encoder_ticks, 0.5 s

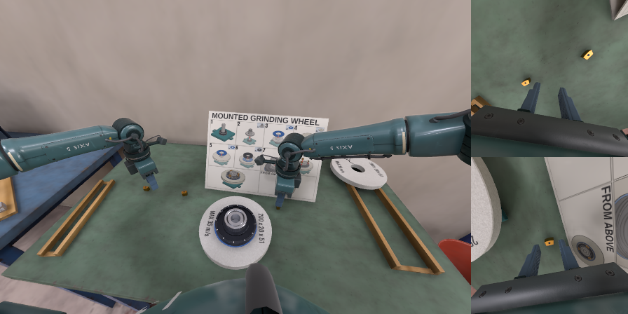R joints 103 22 -122 93 -77 63 -18, 471 -97 53, -1 0 -100, 99 -14 -1, 36. L joints 88 63 -97 96 -93 82 -7, 467 353 74, 0 1 -100, -64 -77 -1, 36. Torso joints 412. Base. Camera 114 10 502, 78 9 -62, 12 -99 0
3223,2298,655,3103,1172,2765,1842,36,3046,2765,945,3141,994,2976,1974,36,412,0,0,2048

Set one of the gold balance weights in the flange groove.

3224,2298,655,3103,1172,2765,1843,36,3011,2769,964,2997,1000,2953,2282,36,412,0,0,2048
